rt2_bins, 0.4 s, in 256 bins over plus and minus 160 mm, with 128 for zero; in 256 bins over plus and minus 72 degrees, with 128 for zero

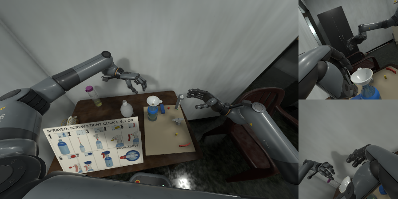R 489 -187 300, -17 98 0, 98 17 -3, 85, tips 17 -4 123, 28 97 125, 6 97 124, -17 97 121. L 557 108 271, -25 -49 -84, -13 87 -47, 35, tips 17 -21 124, 26 -73 125, 6 -73 125, -13 -40 67. Base. Head 6 49. Camera 128 8 681, 66 7 -75, 10 -100 0

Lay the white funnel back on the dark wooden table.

0 128 128 128 128 128 128 29 128 128 128 128 128 128 128 128 128 128 128 128 122 117 115 120 105 113 160 128 128 128 128 128 128 128 128 128 128 128 128 128 128 128 128 128
